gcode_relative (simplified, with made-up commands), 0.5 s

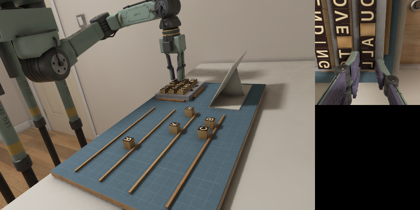R 586 255 67, 0 0 -100, -98 19 0, 25. Base. Camera 844 -506 295, -40 83 -39, 92 36 -16

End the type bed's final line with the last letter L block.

G91 G1 X0.0 Y0.1 Z13.5 A0.0 B0.0 C0.0 S24.6
